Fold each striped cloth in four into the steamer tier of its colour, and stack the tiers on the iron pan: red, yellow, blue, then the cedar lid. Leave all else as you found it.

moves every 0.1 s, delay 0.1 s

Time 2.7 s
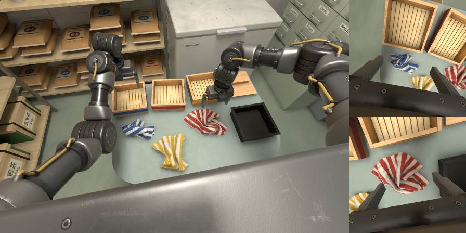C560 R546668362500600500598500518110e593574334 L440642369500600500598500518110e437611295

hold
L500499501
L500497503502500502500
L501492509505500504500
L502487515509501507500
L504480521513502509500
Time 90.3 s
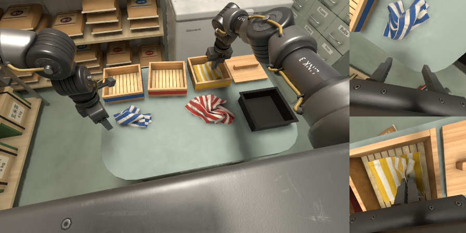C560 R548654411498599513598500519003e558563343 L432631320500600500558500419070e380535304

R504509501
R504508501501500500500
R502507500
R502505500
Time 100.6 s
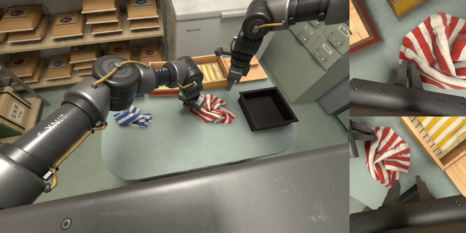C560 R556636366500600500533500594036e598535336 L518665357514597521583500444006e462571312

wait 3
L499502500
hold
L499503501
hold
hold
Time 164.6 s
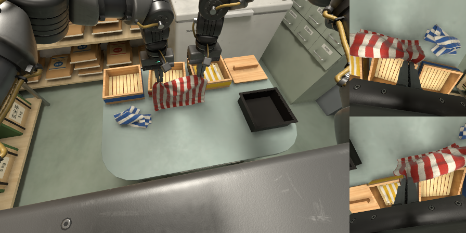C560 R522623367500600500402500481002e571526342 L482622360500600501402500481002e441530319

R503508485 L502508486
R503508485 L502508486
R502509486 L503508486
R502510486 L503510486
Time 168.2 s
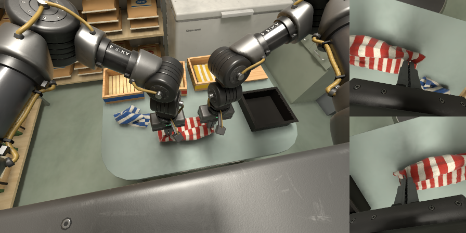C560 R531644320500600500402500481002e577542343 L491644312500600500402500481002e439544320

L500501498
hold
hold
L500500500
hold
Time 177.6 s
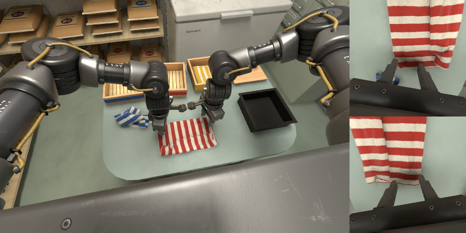C560 R532658335500600500460500592049e585559340 L483658325500600500495500400047e428564319

R500506498500511500500 L500506498500489500500
R500507499500508500503 L500506498500492500500
R500508499500506500500e497504500 L500508499500494500500
R500509499500505500500 L500509500500495500500
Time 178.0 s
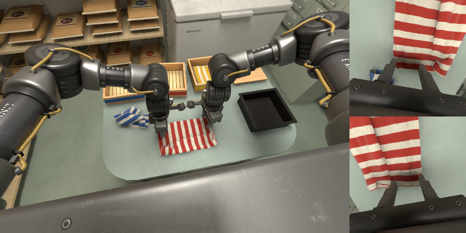C560 R532661334500600500475500597049e585562340 L483661324500600500512500401052e428568318

R500510499500504500500 L500511500500496500500
R500511500500504500500 L500511499500496500500
R500510500 L500509499
R500506500500502500500 L500506499500498500500
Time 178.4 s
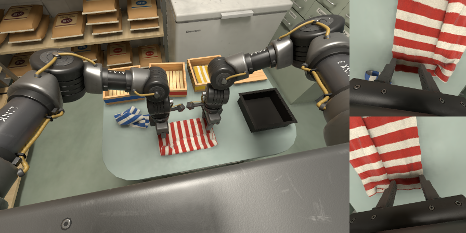C560 R532665334500600500481500598052e584564339 L483665324500600500517500401052e429571317

L500503500
hold
hold
hold
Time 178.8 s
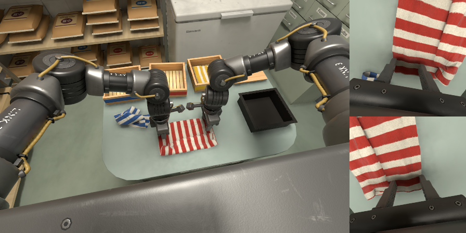C560 R532666334500600500482500598052e584565339 L483666324500600500518500402052e429571317

R500501500 L500501500
R500502500 L500502500
R500503500 L500503500
R500503499 L500503500
R500503499 L500503500
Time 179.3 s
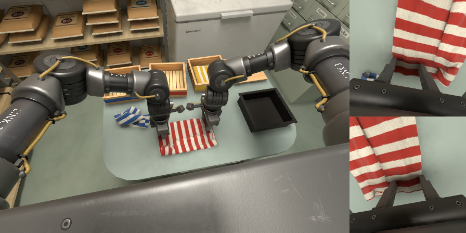C560 R532667334500600500482501598052e584566339 L483667324500600500518500402052e429572317

R500503500 L500503500
R500503500 L500503500
R500504500501500500497 L500504500
R500504500500500500490
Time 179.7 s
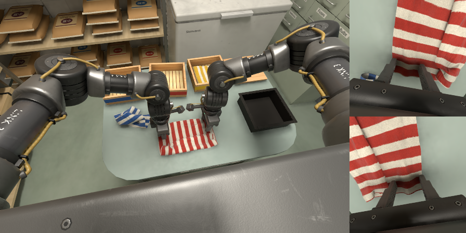C560 R532668334500600500482500598051e584566339 L483668325500600500518500402052e429573317

R500503500 L500503500500500500500
R500503501500500500515 L500503500500500500506
R500503501500500500500
hold
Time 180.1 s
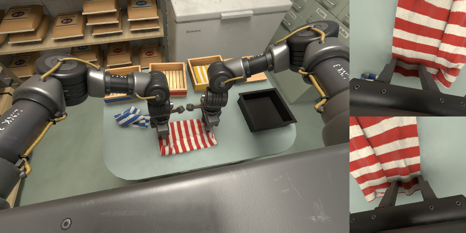C560 R532668334500600500482500598057e584566339 L483668324500600500518500402057e429573317

R501502500
R501501500500500500506 L499503500500500500506
R501502500
hold
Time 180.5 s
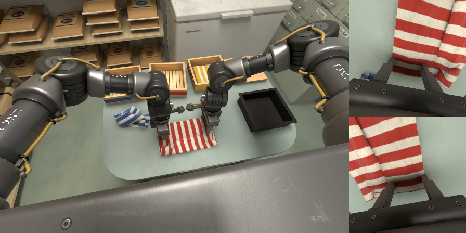C560 R532667334500600500482500598063e584566339 L483668324500600500518500402062e429573317

hold
R500503501500500500506 L499503499500500500507
hold
L500503500
hold
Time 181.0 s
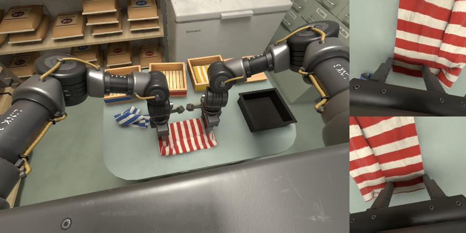C560 R532668334500600500482500598068e584566339 L483668324500600500518500402068e429573317

R500503500500500500507 L500503500500500500507
hold
hold
hold
R501502500500500500506 L500503500500500500506
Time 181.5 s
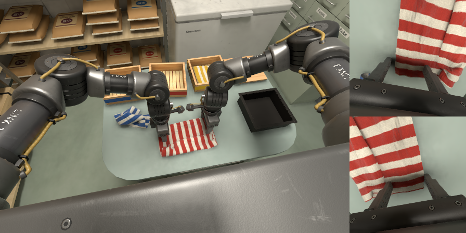C560 R532667334500600500482500598073e584566339 L483668324500600500518500402074e429573317

hold
R501503500
hold
hold
hold
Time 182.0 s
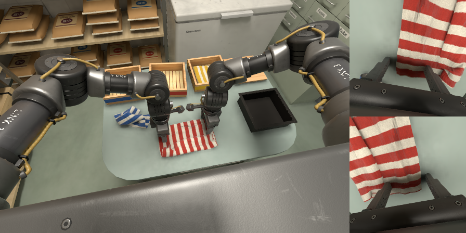C560 R532668334500600500482500598079e584566339 L483668324500600499518499402080e429573317

R500499500500501500500 L500499500501499501500
R500496500501503500497 L500496500502497501497
R500492501501504500500 L500492500502496500500
R500489500501505500495 L499489500502495500495e498488503
R500489500500506500500 L499489500501494500500
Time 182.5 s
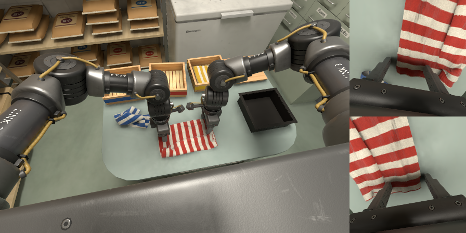C560 R532665334500600500486500599074e584565339 L483665324500600501523501403075e429571317

R500491500500507500496 L500491500500493500495
R501494501500508500500 L500494500500491500500
R501496502500510500495 L499496501500490500496e500495501
R501498502500512500500 L498498501500487500500e499495501
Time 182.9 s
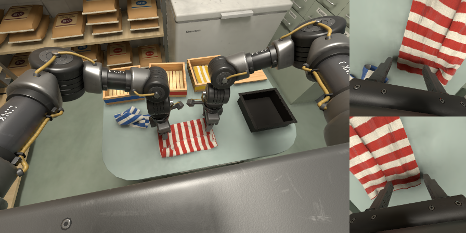C560 R532663334500600500495500600066e585564339 L483663324500600501532501405067e429569318

R501499503500515500496 L497498502500484500495
R502499504500517500500 L496499501500482500500e498496501
R503499506500519500495 L495499502500481500496e499492502
R503499506500519500500 L495499502500481500500
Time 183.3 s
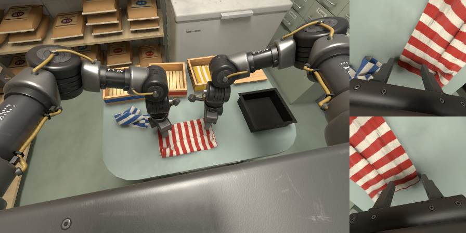C560 R533662336500600500518500598056e586564339 L482662325499600501553501415057e428567318

R503499506500519500496 L496499502500480499495
R502499505500518500500 L496499502500481499500
R502500505500517500495 L496499502500483500496
R502500503500514500500 L497499502500486500500
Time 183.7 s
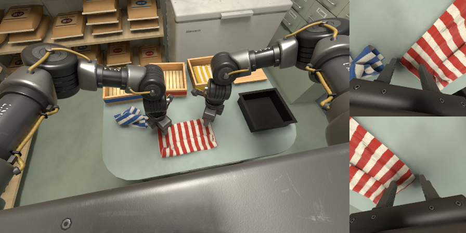C560 R534662338500600500541500591047e588564338 L480662326500600501572501431048e426567318

R502500502500512500500 L498500501500488500500
R501502501500509500500 L499503500500490500500
R500505500500507500500 L500505500500493499500
R499509500500506500500 L500509499500495499500
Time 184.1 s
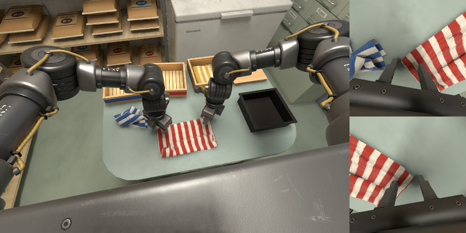C560 R535662339500600500553500585047e588565338 L480662326500600501581501441048e425569318

R499511500499505501500 L500511500499495499497
R500511500499504501500e499505499 L500511500499496499500
R500509500499503501500 L500509500499497499500
R500505500 L500505500
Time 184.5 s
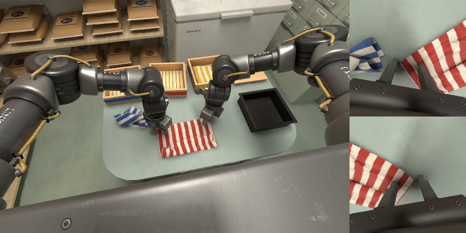C560 R535666339499600499558501582047e588568337 L480666326501600500584499446045e425572317

hold
L500500500
hold
hold
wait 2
